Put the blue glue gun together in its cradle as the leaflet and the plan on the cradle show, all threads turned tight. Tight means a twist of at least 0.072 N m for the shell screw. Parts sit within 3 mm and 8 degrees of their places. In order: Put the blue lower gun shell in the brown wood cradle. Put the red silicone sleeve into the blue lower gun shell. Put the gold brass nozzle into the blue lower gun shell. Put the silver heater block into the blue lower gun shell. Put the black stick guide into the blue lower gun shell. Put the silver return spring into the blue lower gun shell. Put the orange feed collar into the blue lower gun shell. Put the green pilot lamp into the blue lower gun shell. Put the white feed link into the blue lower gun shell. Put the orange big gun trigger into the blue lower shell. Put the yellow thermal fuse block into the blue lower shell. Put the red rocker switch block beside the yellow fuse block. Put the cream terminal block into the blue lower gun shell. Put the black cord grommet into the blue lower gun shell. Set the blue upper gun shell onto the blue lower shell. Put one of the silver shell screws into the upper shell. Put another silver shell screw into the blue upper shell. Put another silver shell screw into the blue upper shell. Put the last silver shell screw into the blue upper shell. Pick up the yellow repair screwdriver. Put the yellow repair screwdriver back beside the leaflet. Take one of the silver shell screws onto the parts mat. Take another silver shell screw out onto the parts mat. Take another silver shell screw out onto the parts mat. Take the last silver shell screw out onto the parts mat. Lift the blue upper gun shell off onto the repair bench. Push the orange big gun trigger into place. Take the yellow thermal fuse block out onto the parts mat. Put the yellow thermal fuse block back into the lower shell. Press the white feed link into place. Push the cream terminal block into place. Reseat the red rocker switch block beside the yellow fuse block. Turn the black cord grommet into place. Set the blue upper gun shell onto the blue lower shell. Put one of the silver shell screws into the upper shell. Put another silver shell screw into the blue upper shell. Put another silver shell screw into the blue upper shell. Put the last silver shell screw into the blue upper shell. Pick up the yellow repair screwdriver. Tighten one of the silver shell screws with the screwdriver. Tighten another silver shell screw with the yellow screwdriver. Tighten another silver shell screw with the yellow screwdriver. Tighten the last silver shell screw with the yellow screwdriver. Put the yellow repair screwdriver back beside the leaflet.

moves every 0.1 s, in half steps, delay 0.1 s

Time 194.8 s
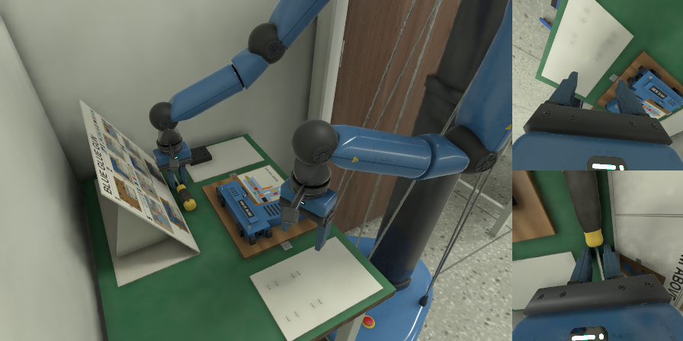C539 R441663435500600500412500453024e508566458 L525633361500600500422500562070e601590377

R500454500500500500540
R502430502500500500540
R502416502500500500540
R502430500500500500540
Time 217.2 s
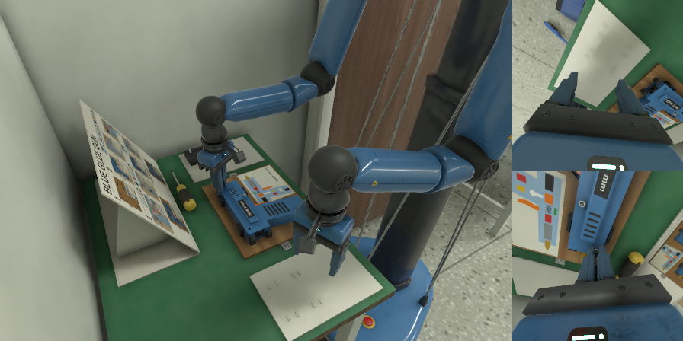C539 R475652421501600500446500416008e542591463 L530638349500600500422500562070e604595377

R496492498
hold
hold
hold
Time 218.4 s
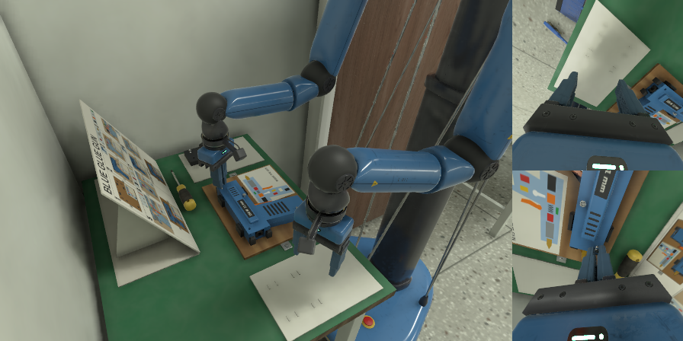C539 R475650422500600500446500416008e543591464 L530639349500600500422500562070e604595377

R500490500
R500490500
R500492500
R500492500
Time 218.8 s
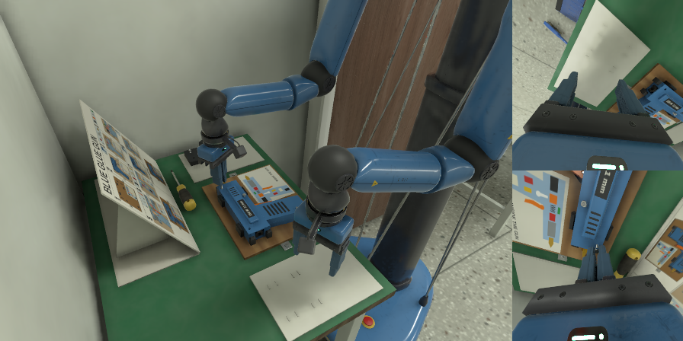C539 R475647422500600500446500416008e543591464 L530639349500600500422500562070e604595377

R500490500
R500490500
hold
hold
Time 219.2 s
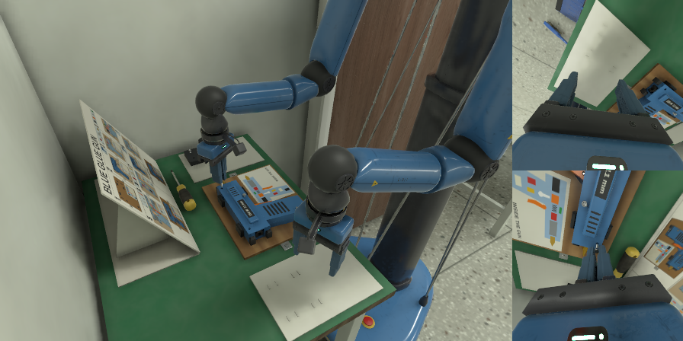C539 R475646422500600500446500416008e543591464 L530638349500600500422500562070e604595377

hold
R490490516500504500500
R478480536500512500500
R465486562500522500500
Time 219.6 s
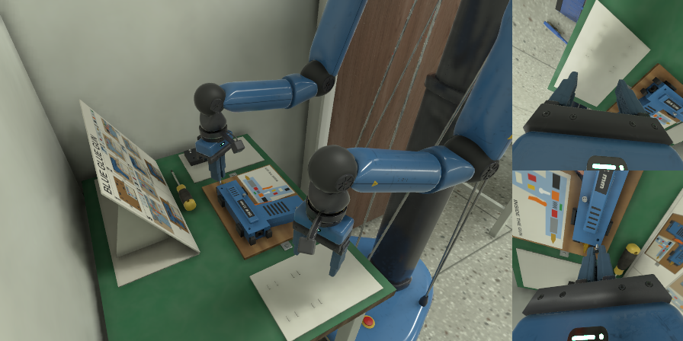C539 R473644424500600500444500417008e542591464 L530639349500600500422500562070e604595377

R451496582500528500500
R445500593500530500500
R445500595502530500500
R445500593502530500500
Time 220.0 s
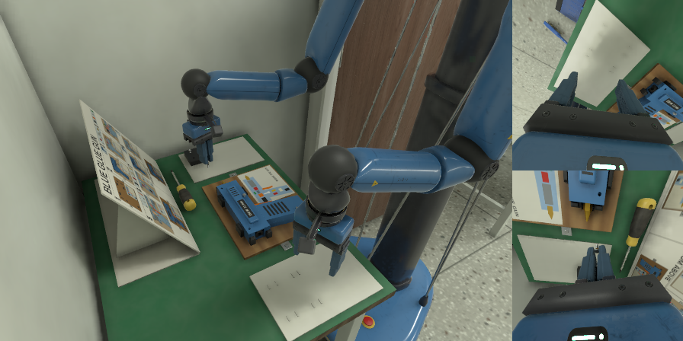C539 R462643442500600499428500431008e538590468 L530638349500600500422500562070e604595377

R445500591502530500500
R449508584500530502500
R459520572500524502500
R474532544502514500500
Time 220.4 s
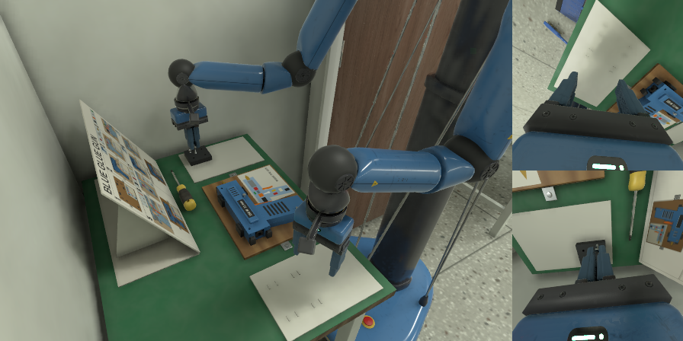C539 R450644462500600499414500449008e530588473 L530639349500600500422500562070e604595377

R490536516502506500500
R498524502
hold
hold
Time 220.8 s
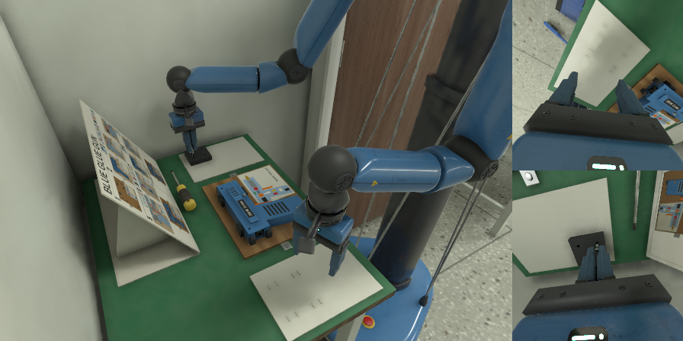C539 R448651466500600500412500453008e527586474 L530639349500600500422500562070e604595377

hold
hold
hold
hold
R500500500498500500500
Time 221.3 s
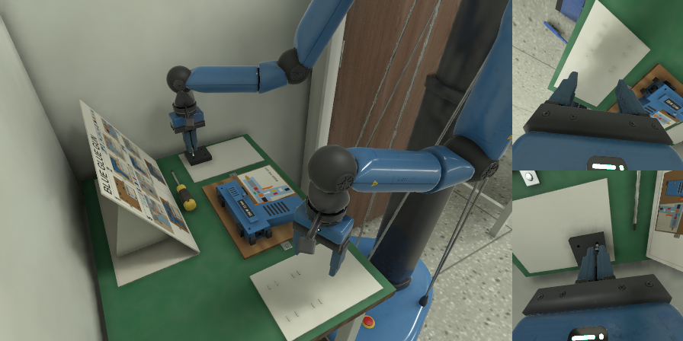C539 R448651466500600500412500453008e527586474 L530638349500600500422500562070e604595377

R500500500496500500500
hold
hold
hold
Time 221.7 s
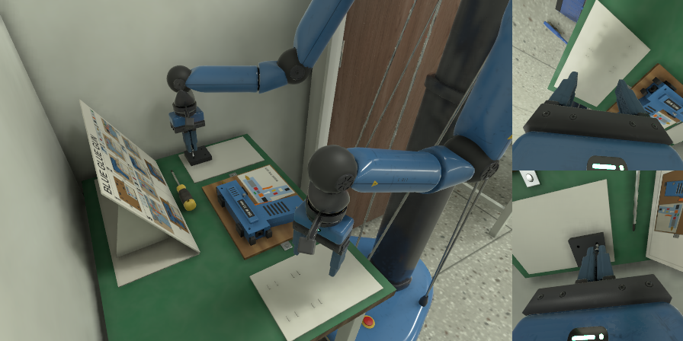C539 R448651465500600498412499453008e527586474 L530638349500600500422500562070e604595377

R500502500
R502506500
R500510500
R500510500
